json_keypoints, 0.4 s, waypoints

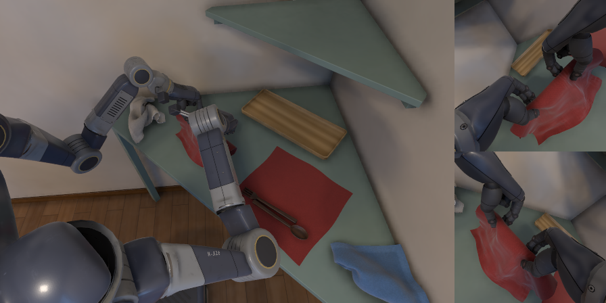R 532 9 100, -4 14 -99, 95 31 0, 9, tips 19 29 125, 24 57 125, 7 50 125, -10 43 56, -22 42 51. L 545 121 101, -5 -13 -99, -93 36 0, 8, tips 17 -29 125, 24 -55 126, 7 -49 125, -10 -43 56, -22 -42 51. Base. Camera 158 -403 776, 42 42 -81, 66 -75 -5
{"right": {"points": [537.1, -7.1, 219.2, 518.2, 4.6, 100.3, 545.8, 13.8, 100.4], "thumb": [18.8, 29.5, 124.8], "index": [24.1, 57.4, 125.0], "middle": [7.0, 49.7, 125.3], "ring": [-10.0, 43.3, 55.8], "little": [-21.9, 41.8, 50.8]}, "left": {"points": [550.1, 136.9, 219.8, 531.4, 126.2, 100.9, 557.7, 116.1, 101.1], "thumb": [17.0, -28.9, 125.3], "index": [24.3, -55.2, 125.7], "middle": [6.9, -49.0, 125.5], "ring": [-10.0, -43.4, 55.8], "little": [-21.6, -41.5, 51.3]}, "base": [0.0, 0.0, 0.000]}

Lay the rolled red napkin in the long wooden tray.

{"right": {"points": [569.9, -6.8, 238.9, 555.2, 6.1, 120.1, 574.8, 12.6, 120.2], "thumb": [16.2, 45.1, 119.9], "index": [23.0, 51.2, 122.9], "middle": [5.8, 42.3, 121.6], "ring": [-10.2, 43.6, 55.6], "little": [-21.5, 41.8, 50.7]}, "left": {"points": [582.7, 137.1, 239.5, 568.0, 125.0, 120.6, 586.6, 117.7, 120.7], "thumb": [16.7, -45.6, 120.9], "index": [22.4, -47.0, 122.7], "middle": [5.4, -42.6, 121.9], "ring": [-10.1, -43.7, 55.5], "little": [-20.9, -41.4, 51.0]}, "base": [0.1, -0.1, 0.000]}
